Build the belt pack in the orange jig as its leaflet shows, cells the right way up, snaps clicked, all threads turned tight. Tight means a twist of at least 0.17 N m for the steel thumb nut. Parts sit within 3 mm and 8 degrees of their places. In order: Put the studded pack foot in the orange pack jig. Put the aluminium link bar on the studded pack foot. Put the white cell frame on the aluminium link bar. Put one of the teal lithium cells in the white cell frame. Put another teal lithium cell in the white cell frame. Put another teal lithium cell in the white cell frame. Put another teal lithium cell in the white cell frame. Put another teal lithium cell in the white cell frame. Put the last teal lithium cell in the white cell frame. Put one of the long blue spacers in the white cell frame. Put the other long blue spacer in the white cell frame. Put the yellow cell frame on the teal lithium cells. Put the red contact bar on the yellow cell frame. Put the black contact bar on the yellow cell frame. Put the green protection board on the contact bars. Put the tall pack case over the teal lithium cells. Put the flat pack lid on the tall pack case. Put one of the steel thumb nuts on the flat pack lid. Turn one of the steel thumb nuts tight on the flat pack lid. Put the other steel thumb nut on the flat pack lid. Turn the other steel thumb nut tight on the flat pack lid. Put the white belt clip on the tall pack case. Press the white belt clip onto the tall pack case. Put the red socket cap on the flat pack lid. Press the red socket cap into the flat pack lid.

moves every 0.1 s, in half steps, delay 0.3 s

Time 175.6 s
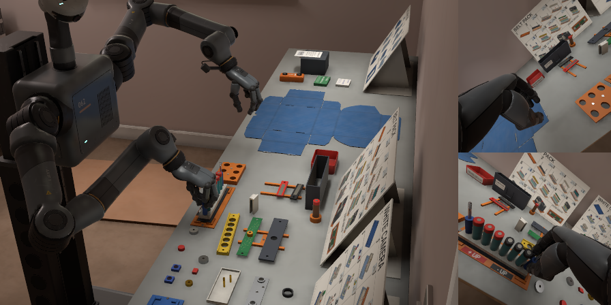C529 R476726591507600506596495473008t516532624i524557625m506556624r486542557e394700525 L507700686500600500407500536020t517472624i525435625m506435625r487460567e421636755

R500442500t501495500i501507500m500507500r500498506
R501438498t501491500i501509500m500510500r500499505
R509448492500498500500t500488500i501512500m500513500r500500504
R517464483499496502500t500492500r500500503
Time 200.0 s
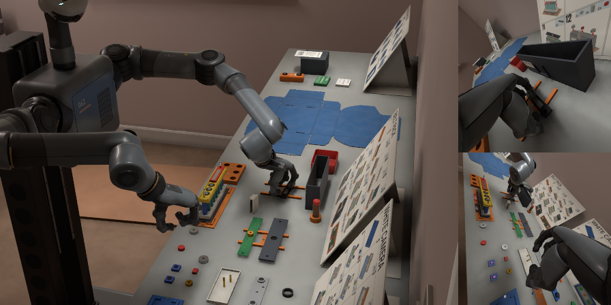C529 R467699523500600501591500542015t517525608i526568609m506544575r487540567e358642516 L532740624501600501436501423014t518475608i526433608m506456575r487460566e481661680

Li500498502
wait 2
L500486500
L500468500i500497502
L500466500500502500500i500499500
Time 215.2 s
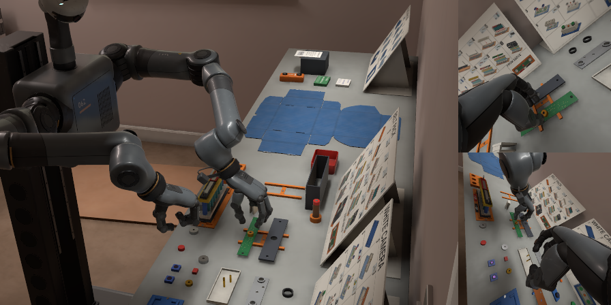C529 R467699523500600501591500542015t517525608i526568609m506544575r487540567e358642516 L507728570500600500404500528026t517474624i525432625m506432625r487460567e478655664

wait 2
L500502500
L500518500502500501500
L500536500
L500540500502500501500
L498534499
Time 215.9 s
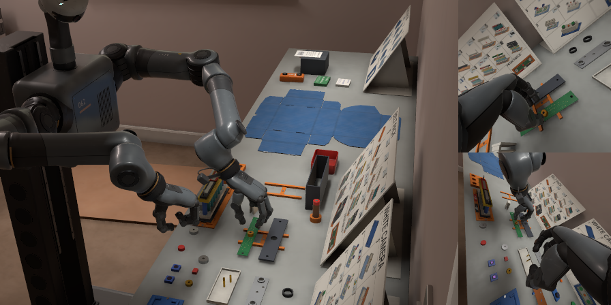C529 R467699523500600501591500542015t517525608i526568609m506544575r487540567e358642516 L508728570500600499404500528026t517475624i525432624m506432624r487460567e478656664

L500520500
hold
L499500502
Lt500497500i500502500m500502500
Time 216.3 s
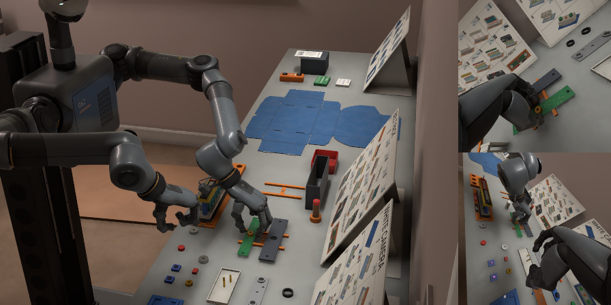C529 R467699523500600501591500542015t517525608i526568609m506544575r487540567e358642516 L507736570499600501404499528026t517475624i525432624m506432624r487460567e477659662

Lt500495500i500504500m500505500
Lt500495500
Lt500495500i500504500m500505500
Lt500495500i500504500m500505500
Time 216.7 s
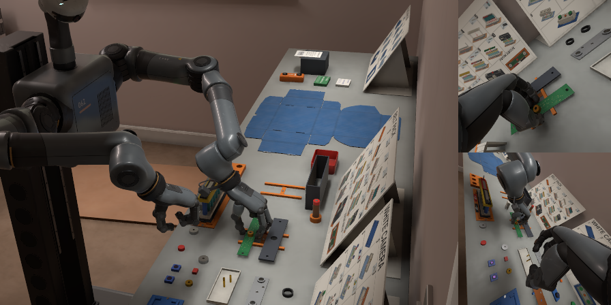C529 R467699523500600501591500542015t517525608i526568609m506544575r487540567e358642516 L507737570499600501404499528026t517474624i525432624m506432624r487460567e477660662

Lt500495500i500504500m500505500
Lt500500499i500504500m500500499
Li500504500m500500499
Li500505500
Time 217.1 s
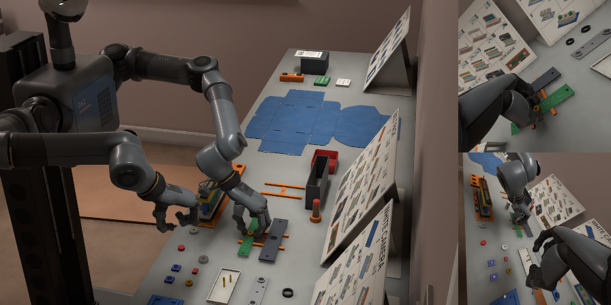C529 R467699523500600501591500542015t517525608i526568609m506544575r487540567e358642516 L507737570499600501404499528016t517469624i525437624m506437625r487460567e477660662

Lt500496499i500501499m500502499
Lt501489498i500503499m500505499r500500498
Lt502483496i500505498m500507498r500500497
L500498500t502483495i499507497m500508497r500500497
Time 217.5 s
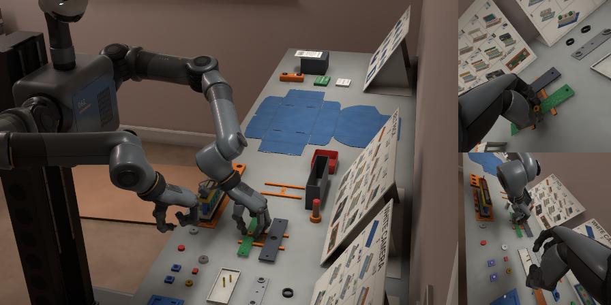C529 R467699523500600501591500542015t517525608i526568609m506544575r487540567e358642516 L507737570499600501404499528014t517470623i525441625m506437624r487460567e477660662

L500480500i499508497m500509496r500500497
L500460500i499509497m500510496r500500497
L500442503t502490497m500503499r500500497
L495438509r500500497
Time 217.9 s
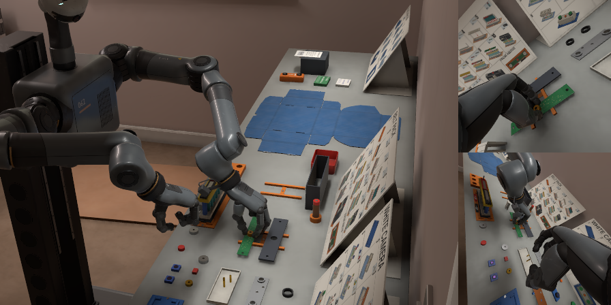C529 R467699523500600501591500542015t517525608i526568609m506544575r487540567e358642516 L507736570499600501404499528012t517467623i525440625m506437625r487460564e477660662

L485446521r500500497
L474460538
L463466560t502489496r500499498
L451466579500500500500t502487496i499509497m500503499r500499498
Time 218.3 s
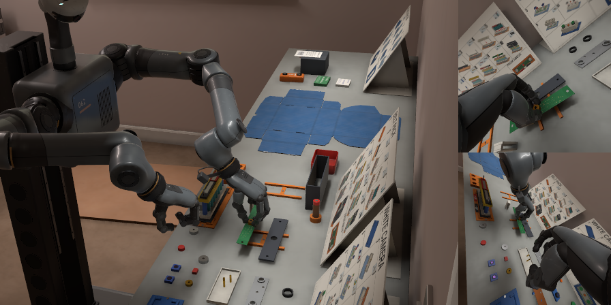C529 R467699523500600501591500542015t517525608i526568609m506544575r487540567e358642516 L507728570499600501404499528007t517465623i525440625m506442623r487460561e478654664

L443466588
L441466591i499510497m500504499r500499499
L441466591
L445468586
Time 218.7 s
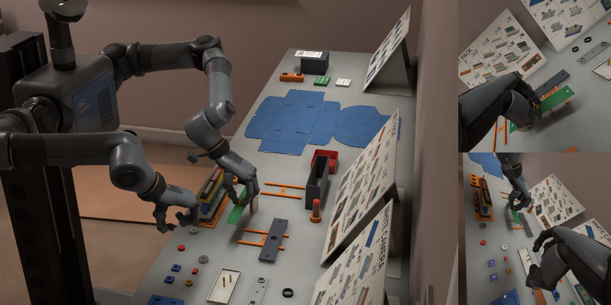C529 R467699523500600501591500542015t517525608i526568609m506544575r487540567e358642515 L500718583500600500404500528007t516465623i525440625m506442623r487459558e480647677

L454474571501498498500
L465482552
L479500532502500501500
L490514515
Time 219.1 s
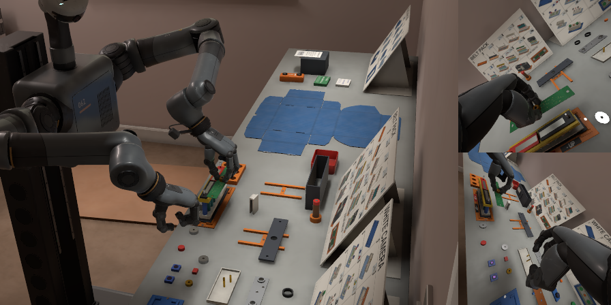C529 R467699523500600501591500542015t517525608i526568609m506544575r487540567e358642515 L487710602500600500404500528007t516465623i525441625m506442624r487458557e479640694

L498514506
L499504502
hold
hold
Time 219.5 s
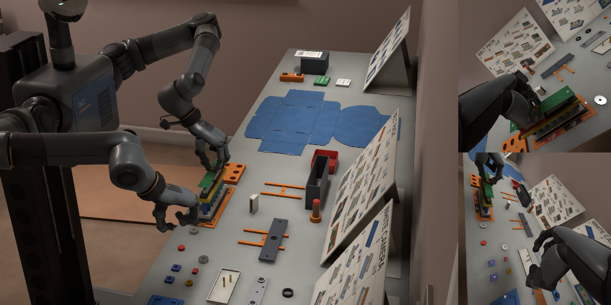C529 R467699523500600501591500542015t517525608i526568609m506544575r487540567e358642516 L482709610501600500404501527007t516465623i525441625m506442624r487458557e477638701

hold
hold
L500502500498498496500
L497504500495496493500
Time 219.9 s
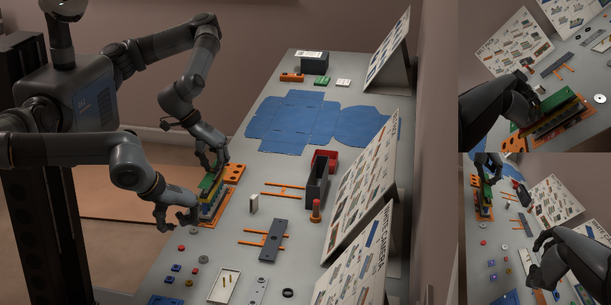C529 R467699523500600501591500542015t517525608i526568609m506544575r487540567e358642516 L482710610500600500404500527007t516465623i525441625m506442624r487458557e477638701

L494504501492496491500
L496504502493496489500
L496508502495496493500
L499510502498498496500
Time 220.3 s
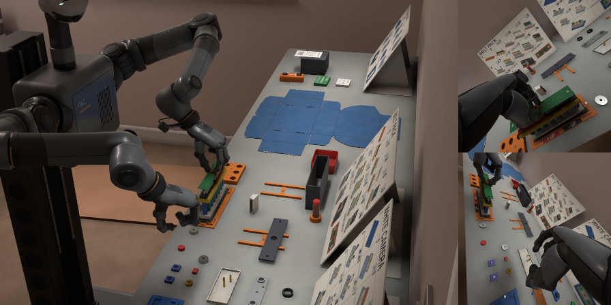C529 R467699523500600501591500542015t517525608i526568609m506544575r487540567e358642516 L482711610503600498403504526007t516465623i525441625m506442624r487458557e478638701

L500516500
L500520500
L500522500
L499520502
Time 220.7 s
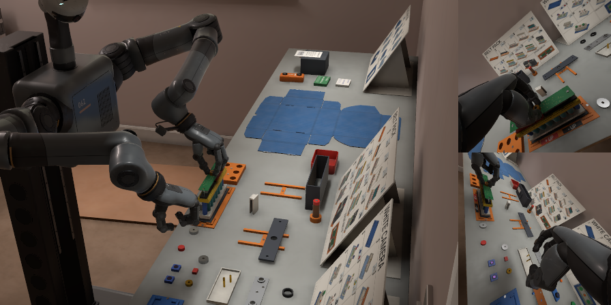C529 R467699523500600501591500542015t517525608i526568609m506544575r487540567e358642516 L482712610508600495403509524007t516465623i525441625m506442624r487458557e478639700

L499512502
Lt503487496i499510496m500503498r500499499
hold
hold
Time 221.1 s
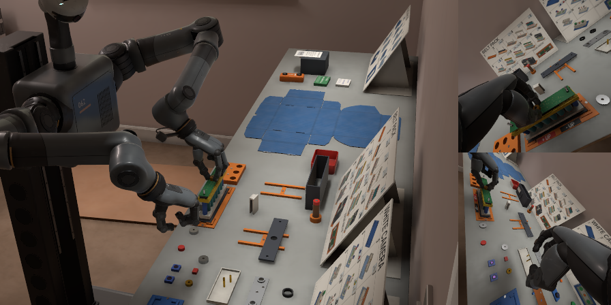C529 R467699523500600501591500542015t517525608i526568609m506544575r487540567e358642516 L482717610508600495403509524007t516465623i525441625m506442624r487458557e479641699

hold
Lt502493498i500505498m500501499
L500500500t499500500i500501500m500500501
Lt500501500i500499500m500499500
Lt500502500i500499500m500499500
L500500500t500502500i500498500m500498500
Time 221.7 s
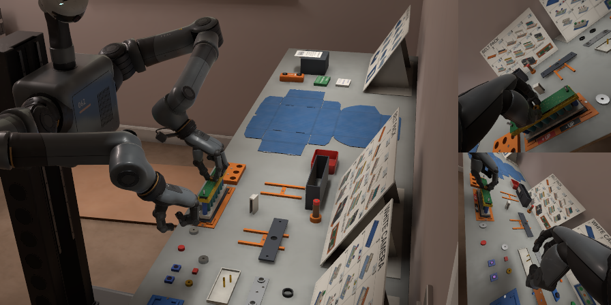C529 R467699523500600501591500542015t517525608i526568609m506544575r487540567e358642516 L481717610508600495403509524007t516465623i525441624m506442623r486457556e479641699

L500496500t500499500i500501500m500500499
L500482500t500505500i501495500m500494500r500501501
L500466500t501512500i501489500m500488501r500501505
L504464501t501517500i502484500m500483501r500501506
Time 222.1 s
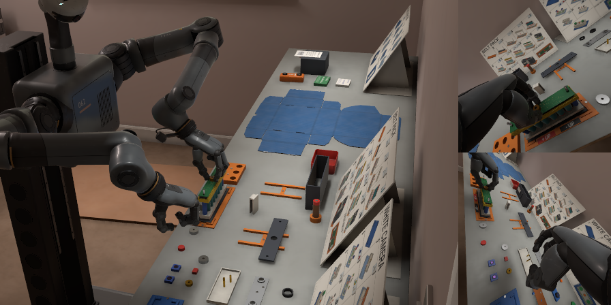C529 R467699523500600501591500542015t517525608i526568609m506544575r487540567e358642516 L481717610508600495403509524011t516467623i525439625m506440624r486457556e479641699

L510472500t500517500i502484500m500483501r500500506
L527486504t500511500r500501505
L548496508500500503500r500501504
L571500514r500501503
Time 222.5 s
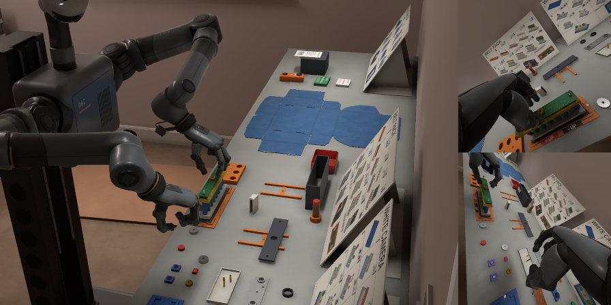C529 R467699523500600501591500542015t517525608i526568609m506544575r487540567e358642516 L482711610508600495403509524032t517477623i526428625m506429624r487458560e478639700

L590500517503502503500
L598502519503502503500
L601502518502502504500
L604500518
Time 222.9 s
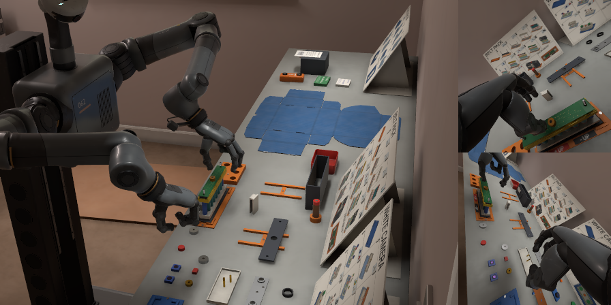C529 R467699523500600501591500542015t517525608i526568609m506544575r487540567e358642516 L489710611507600495403508524053t517488623i527418625m506418625r487459565e477639705

L604500518502502501500
L603500517502502501500
L603500517500502503500
L603500517500500503500
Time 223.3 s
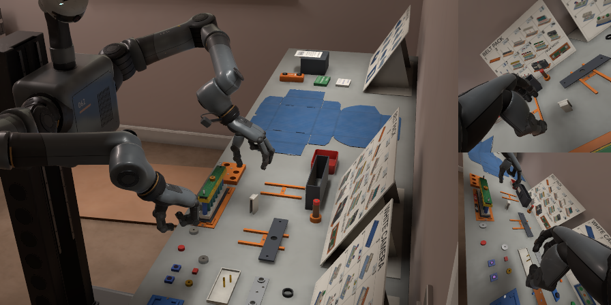C529 R467699523500600501591500542015t517525608i526568609m506544575r487540567e358642516 L513710615504600497403505525054t517489623i527418625m506418625r487459566e476641709

L603500520502500501500
L598502519502502501500
L593502516502502501500
L575502512
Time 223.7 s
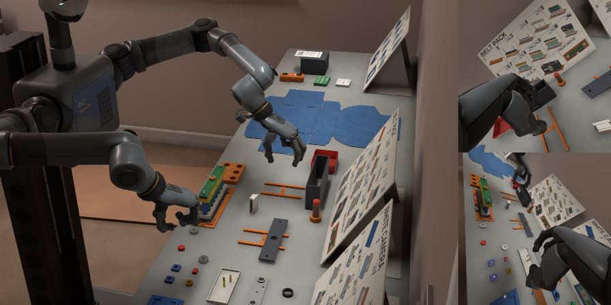C529 R467699523500600501591500542015t517525608i526568609m506544575r487540567e358642516 L535710619502600498404502526054t517489623i527418625m506418625r487459566e477645708

L553504508500500500500
L530512504
L514518501500500500500
L506512502
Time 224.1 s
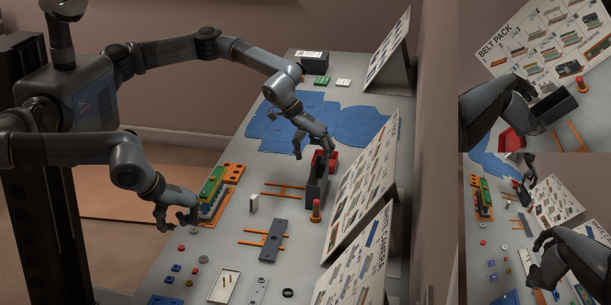C529 R467699523500600501591500542015t517525608i526568609m506544575r487540567e358642516 L555711622500600500404500527054t517489623i527418625m506418625r487459566e480650701

hold
L500500500
hold
hold
